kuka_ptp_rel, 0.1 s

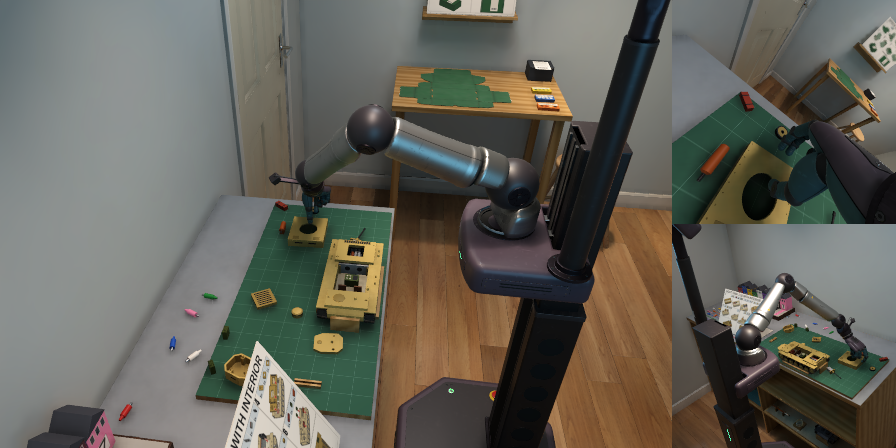R joints -11 67 -40 85 0 28 82, 570 -246 62, 0 0 -100, 5 -100 0, 44, tips 15 17 124, 24 76 126, 6 77 125, -10 40 66, -21 39 60. Torso joints 799. Base. Camera 291 1112 1010, 12 -81 -58, -99 -15 0

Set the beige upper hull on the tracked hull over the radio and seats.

PTP_REL {A1 0.06, A2 0.60, A3 0.08, A4 -0.21, A5 0.15, A6 -0.29, A7 0.21}
